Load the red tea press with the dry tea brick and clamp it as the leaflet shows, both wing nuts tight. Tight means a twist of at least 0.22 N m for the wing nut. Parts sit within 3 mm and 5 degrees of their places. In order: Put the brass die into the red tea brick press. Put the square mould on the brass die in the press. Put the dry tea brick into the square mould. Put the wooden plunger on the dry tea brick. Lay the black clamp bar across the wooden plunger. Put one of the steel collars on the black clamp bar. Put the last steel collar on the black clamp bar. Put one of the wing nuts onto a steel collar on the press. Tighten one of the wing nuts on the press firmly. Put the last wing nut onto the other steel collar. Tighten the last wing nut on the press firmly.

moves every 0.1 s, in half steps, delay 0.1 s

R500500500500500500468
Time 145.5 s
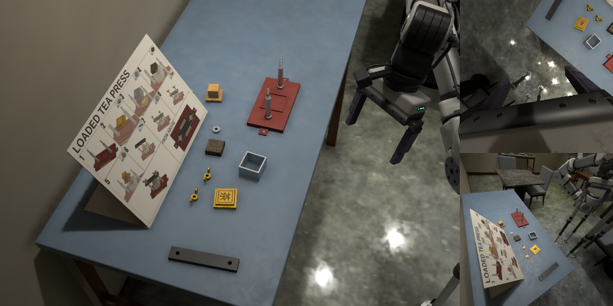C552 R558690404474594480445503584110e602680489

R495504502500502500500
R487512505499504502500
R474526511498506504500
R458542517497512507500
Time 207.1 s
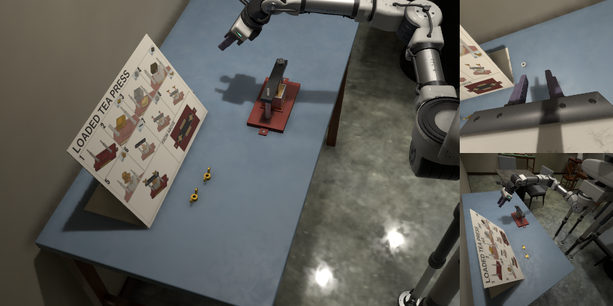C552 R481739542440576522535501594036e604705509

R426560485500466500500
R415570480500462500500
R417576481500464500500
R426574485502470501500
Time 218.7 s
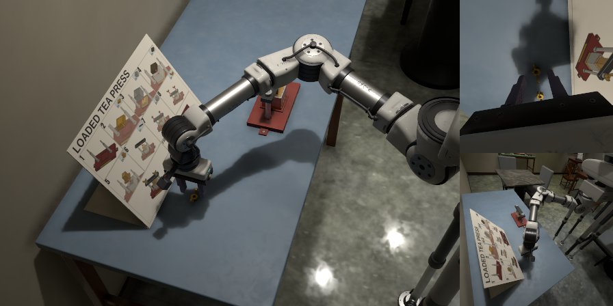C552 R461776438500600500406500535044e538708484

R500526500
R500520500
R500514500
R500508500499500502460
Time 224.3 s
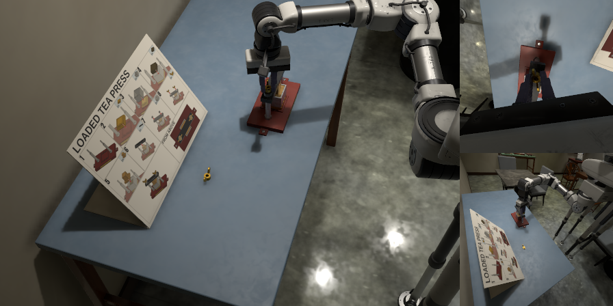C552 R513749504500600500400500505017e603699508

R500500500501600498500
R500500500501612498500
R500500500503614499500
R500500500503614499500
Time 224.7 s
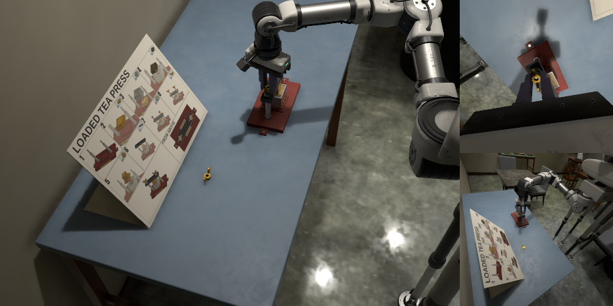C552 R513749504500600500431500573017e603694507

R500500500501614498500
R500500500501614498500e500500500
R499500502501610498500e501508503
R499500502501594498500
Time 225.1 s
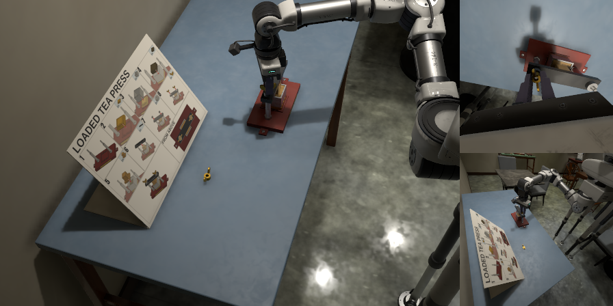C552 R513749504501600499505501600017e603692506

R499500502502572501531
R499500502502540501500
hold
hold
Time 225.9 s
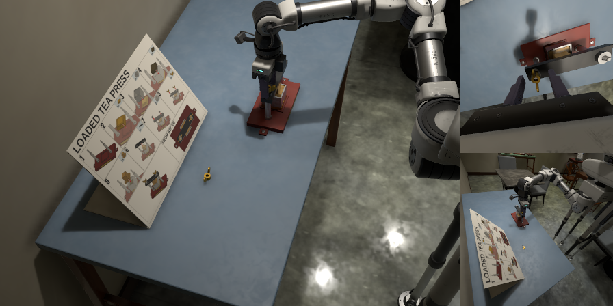C552 R513749504500600500538500593048e603689505

R500498500
R500488500e498514506
R497478501e496524509
R492484514e491520507
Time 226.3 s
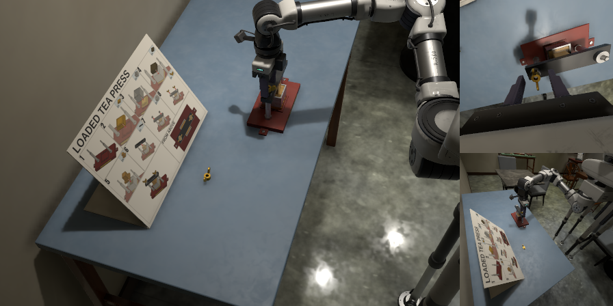C552 R513747504500600500538500593048e603692506

R487494527e486510503
R489500532e488506502
R494500530e495506502
R496500524500492500500
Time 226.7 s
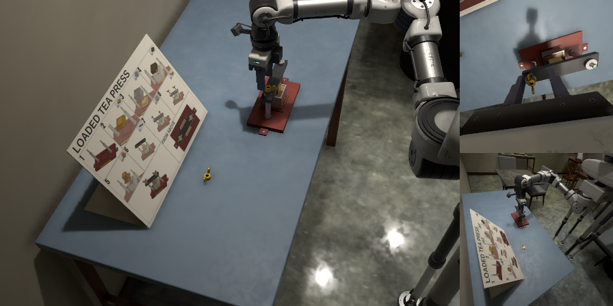C552 R511746509500600499538500593048e601693506

R496500520500484500500
R504500528502474501500
R518502531502466501500
R530502521502462501500
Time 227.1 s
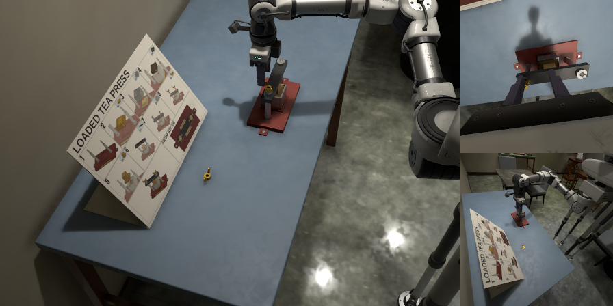C552 R511746514500600500524500597048e600695507

R537500500500462500500
R530500480500462500500
R517500468501462498500
R495500459501462498500e494490498
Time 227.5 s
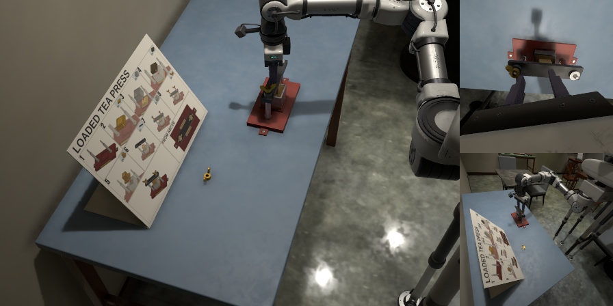C552 R517746513499600500498500600048e606697507

R479500457498462499500e477486497
R459500468498462499500e459498500
R445500486498462499500
R445502503497462501500
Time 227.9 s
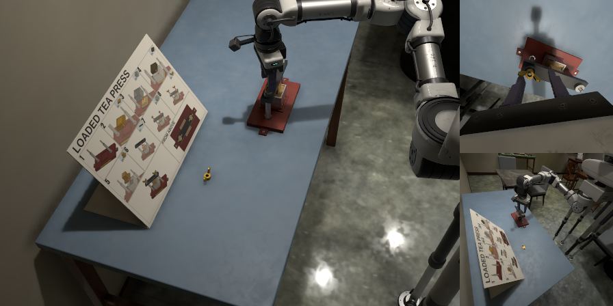C552 R510746507500600500467500595048e599696507

R458502517499462502500
R476500531500462500500
R493500538502464501500
R516502530502464501500
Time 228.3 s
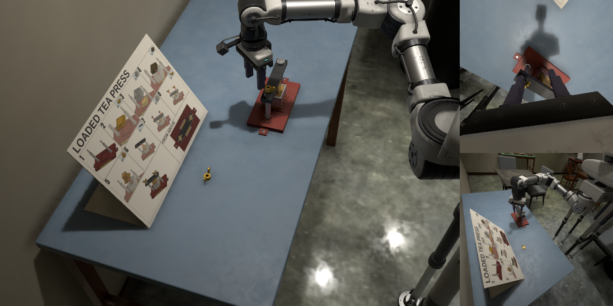C552 R504747512500600500443500582048e593698508

R536502517500464500500
R539500499500462500500
R533500483499462502500
R519500465500462500500
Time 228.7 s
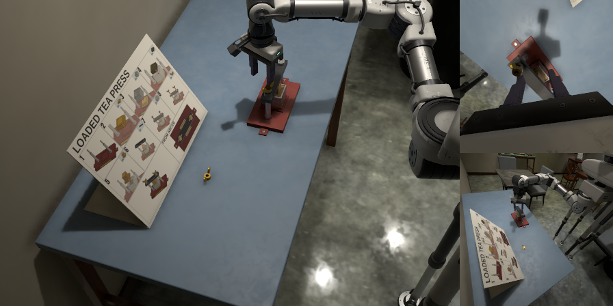C552 R511747512499600500423499564047e600700508

R506500453498462499500
R479500450498462499500
R459500457498464499500
R453500472500464500500
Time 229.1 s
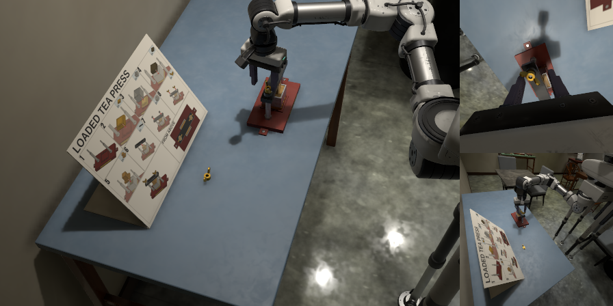C552 R509747504500600500410500544048e600701509

R459500490500464500500
R467500512500462500500
R477502529500462500500
R501502535499464502500
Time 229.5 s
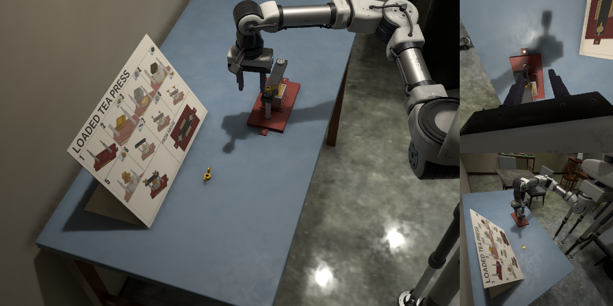C552 R501747503500600500402501518048e591702508

R524500531499464502500
R537500520500464500500
R540500503500462500500
R540500482502462501500
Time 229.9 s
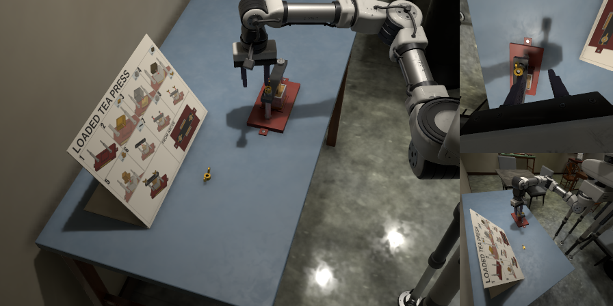C552 R505747507500600499400500492047e594704509

R538500466501462498500
R514500450501462498500
R492500445499464497500
R478500454498464499500
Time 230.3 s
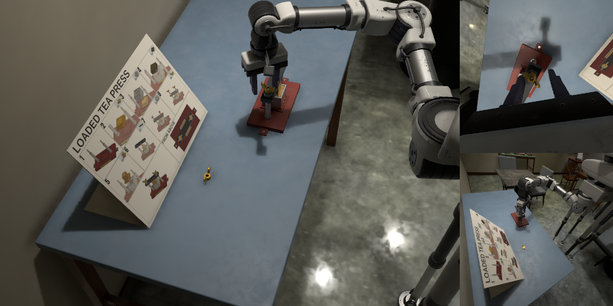C552 R510747500500600501406500465048e599704509

R471500471498464499500
R464502492500462500500
R466504510499462502500
R482502529497462501500e492496499
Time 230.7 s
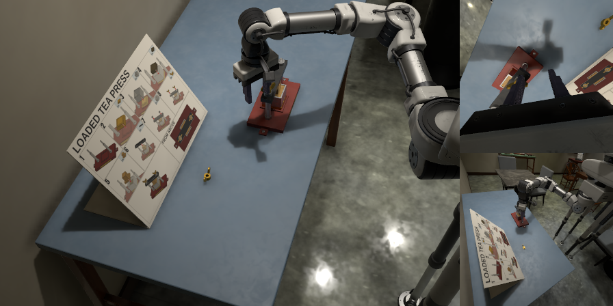C552 R505747496501600501419501441048e593705509

R502500538499462502500
R520500534500464500500
R536500523500464500500
R548500509500464500500
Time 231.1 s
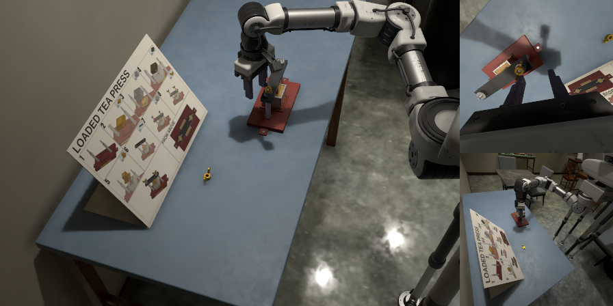C552 R506747502500600499438500422047e593705509

R551500491500464500500
R539500475500470500500
R520500472500476500500
R505500493
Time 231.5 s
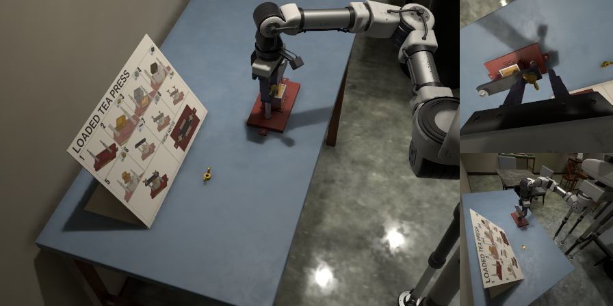C552 R514747499500600500460500408048e602707510

R495500522
R492500531
R494500526
R497500514
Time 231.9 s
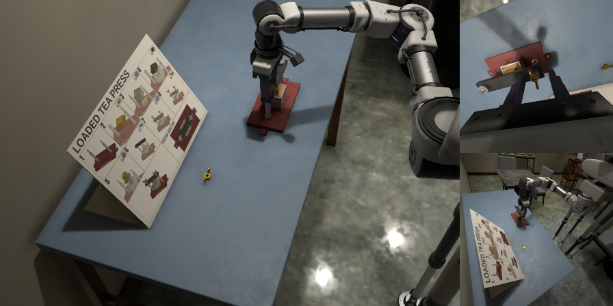C552 R513747503500600500461500408048e601707510

R498500506
hold
hold
hold
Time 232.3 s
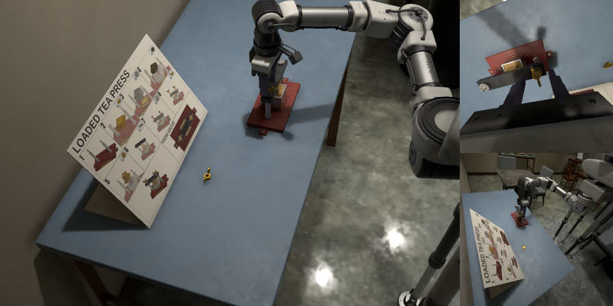C552 R513747504500600500461500408048e601707510

hold
hold
R500506500500498500488
R500510500
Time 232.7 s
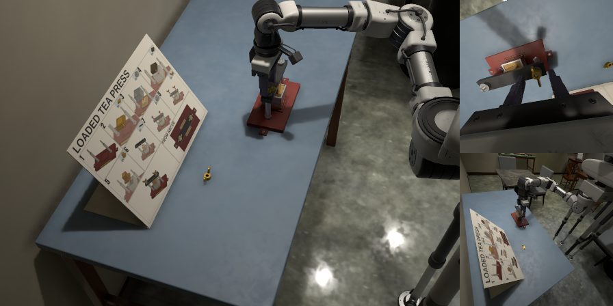C552 R513748504500600500462500408048e601708510

R500514500
R500512500
R500508500
R500506500502502501464
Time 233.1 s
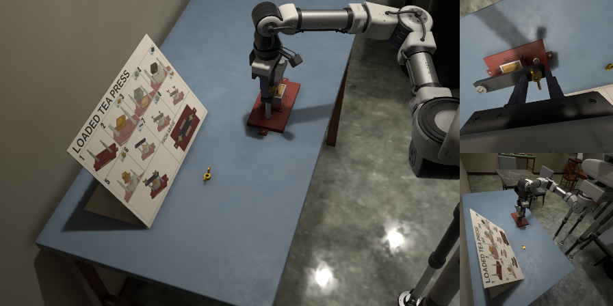C552 R513750504500600500462500408036e601709510

hold
hold
hold
R500500500500502500500
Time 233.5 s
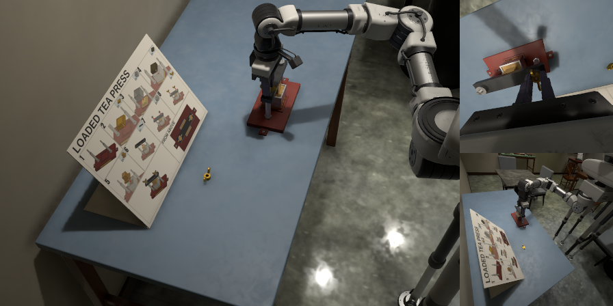C552 R513750504500600500461500408017e601709510

R500500500500522500500
R500500500500548500500
R500500500501576498500
R500500500501594498500
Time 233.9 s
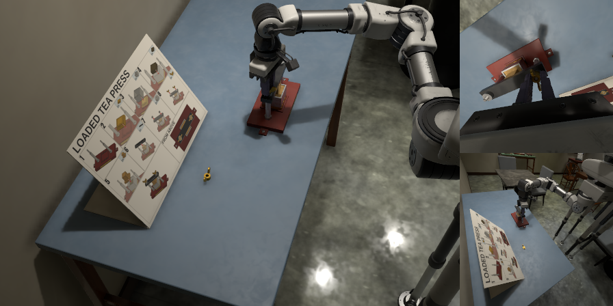C552 R513750504500600500434500424017e602707510

R500500500501604498500
R500500500503606499500
R500500500503606499500
R500500500503602499500
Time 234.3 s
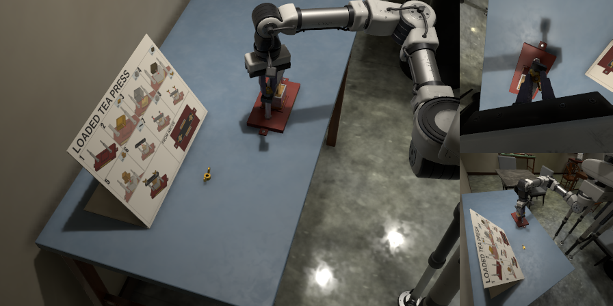C552 R513751504500600500401500490017e602704509

R500500500501586498500
R500500500501570498500
R500500500500562500500
R500500500500562500500
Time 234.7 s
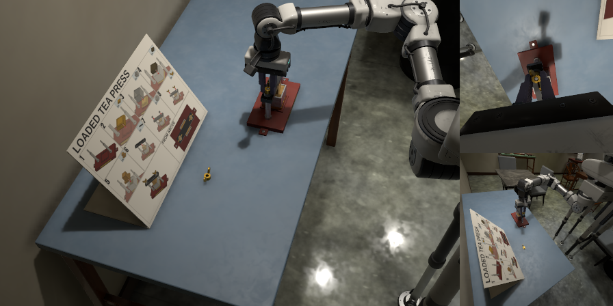C552 R513751504500600500410500543017e603700508

R500500500500560500500
R500500500501556498500
R500500500501546498500
R500500500501534498500
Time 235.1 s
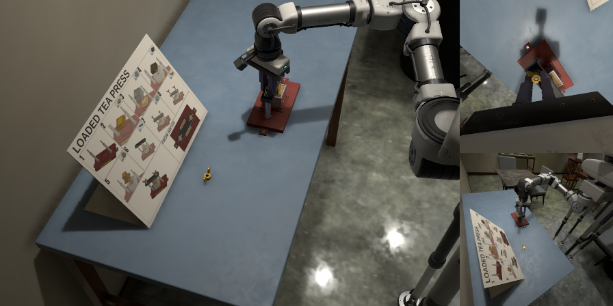C552 R513751504500600500432500573017e603698508

R500500500500520500500
R500500500500510500519
hold
hold
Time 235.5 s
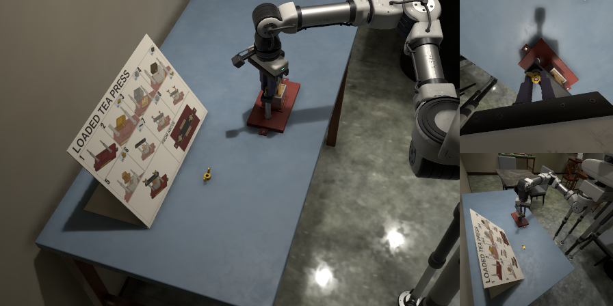C552 R513751504500600500438500579017e603697508

hold
hold
hold
hold
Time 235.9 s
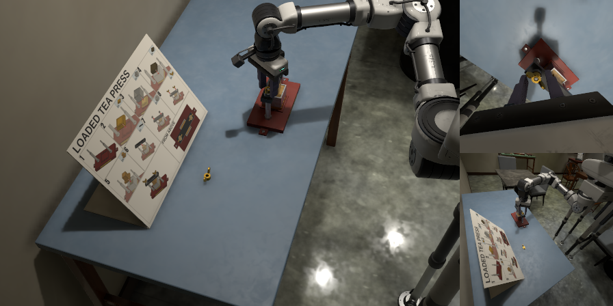C552 R513751504500600500439500579036e603697508

hold
R498488499
R497474497500498500508
R491454490500496500500
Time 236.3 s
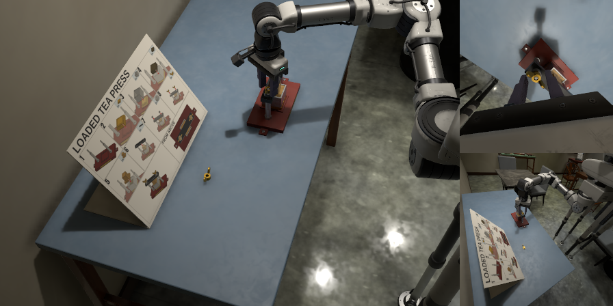C552 R513748504500600500439501579036e602696507

R481444479500492500500
R463460459500486500500
R445488440500478500500
R431516422500472500500
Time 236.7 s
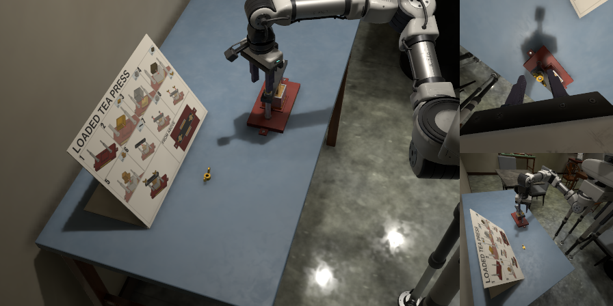C552 R506740496500600500431500572044e594692506

R424534412500470500500
R420544406500468500500
R418546406500466500500
R416546405499466502500
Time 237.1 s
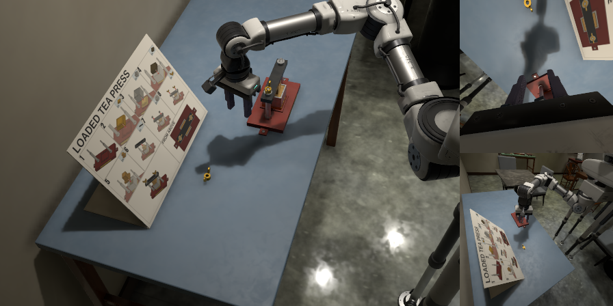C552 R489748477501600500416501555044e574696503

R417546407499468502500
R425548413499470502500
R436554424499474502500
R455556447501482503500
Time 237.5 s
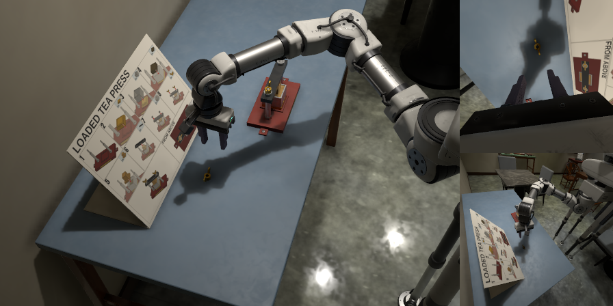C552 R473759459501600500406501535044e555702496

R475554470502490501500
R489542489500496500500
R497528497
R500516500
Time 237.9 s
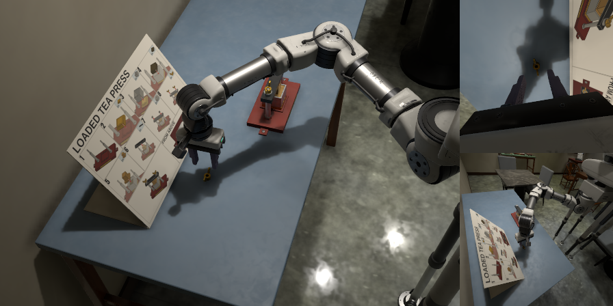C552 R470767455501600500405501531044e550706494

R500508500
hold
hold
hold
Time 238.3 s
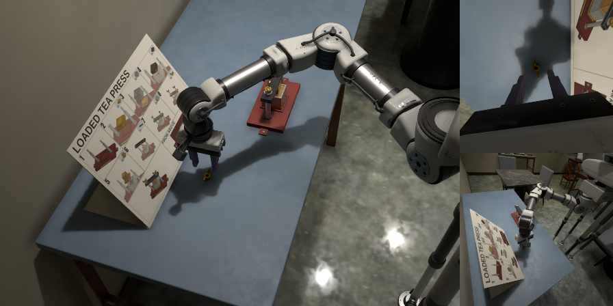C552 R470769455500600500405500531044e550707494

hold
hold
R500508500500498500500
R501518498
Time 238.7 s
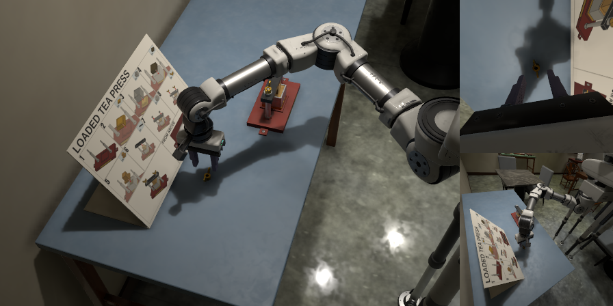C552 R469769455500600500405500531044e550707494

R501530498
R501536498
R500536500
R498530499499498502500
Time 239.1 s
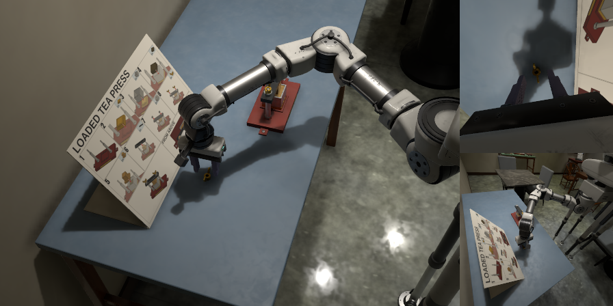C552 R470776455500600500405500530044e550710494

R500524500
R500520500
R500514500
R500508500502500501460
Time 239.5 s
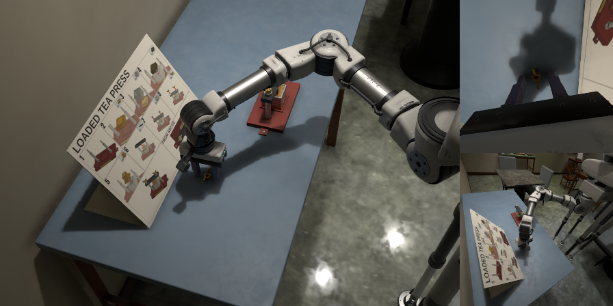C552 R469780455500600500404500529044e550713495

R500504500500500500460
R500502500500500500460
hold
R500500500500500500472
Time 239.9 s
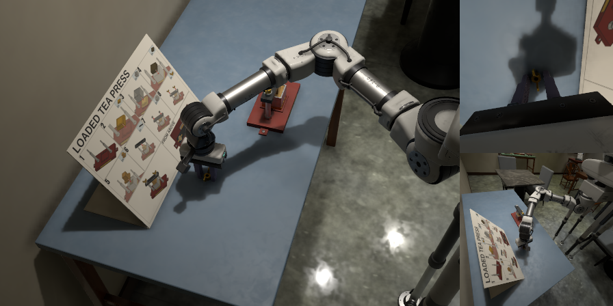C552 R469781455500600500404500529021e550713495

R500500500
hold
hold
hold
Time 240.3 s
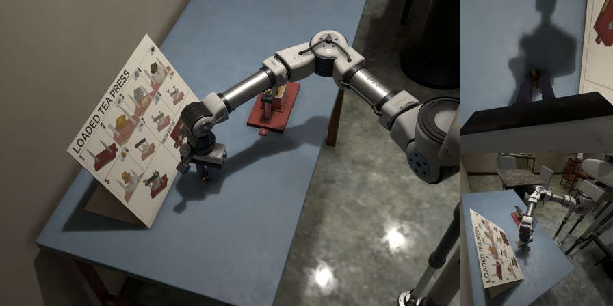C552 R469781455500600500404500529017e550713495

hold
R500488500
R500472500
R501446503
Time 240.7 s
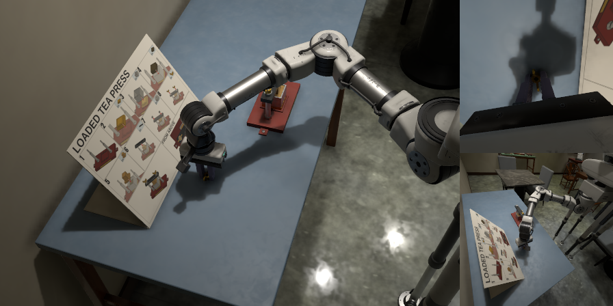C552 R469780455500600500404500529017e550713495

R503424508
R511408520500498500500
R522402537500496500500
R538410559500492500500
